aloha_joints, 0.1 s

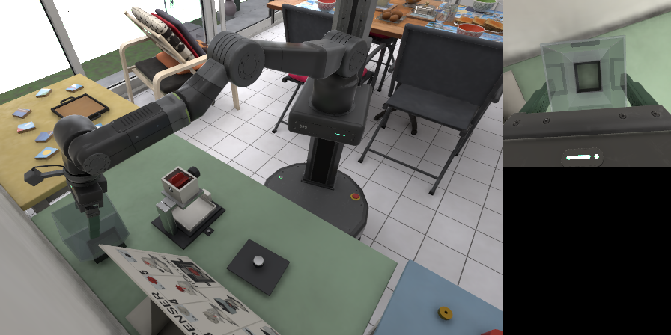R joints 28 81 13 -1 68 2, 772 -459 139, 26 -16 -95, -50 -86 1, 100. Torso joints 456. Camera 1022 73 724, -66 -27 -70, -36 93 -1
[0.491, 1.422, 0.224, -0.019, 1.182, 0.040, 0.91, 0.456]

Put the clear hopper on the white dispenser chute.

[0.489, 1.376, 0.246, -0.023, 1.200, 0.065, 0.82, 0.456]
